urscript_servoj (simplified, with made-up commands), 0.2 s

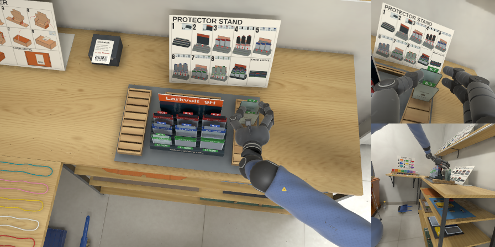R joints 123 40 -125 106 -46 -41 -133, 1013 -279 1051, 90 -13 -42, -2 -97 26, 43, tips 0 -34 176, 15 32 178, -15 32 178. Torso joints 533. Base. Camera 518 -47 2200, 36 0 -93, 1 -100 0
servoj([2.1404, 0.7031, -2.1842, 1.8433, -0.8007, -0.7206, -2.3193])
rq_move(183)
set_thumb([0.000, -0.034, 0.176])
set_index([0.015, 0.032, 0.178])
set_middle([-0.015, 0.032, 0.178])
set_torso([0.533])
set_base([0.000, 0.000, 0.0000])

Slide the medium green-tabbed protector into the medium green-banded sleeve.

servoj([2.1068, 0.7089, -2.1741, 1.8517, -0.7767, -0.7760, -2.3402])
rq_move(189)
set_thumb([0.000, -0.031, 0.176])
set_index([0.015, 0.029, 0.178])
set_middle([-0.015, 0.029, 0.178])
set_torso([0.535])
set_base([0.000, 0.000, -0.0003])
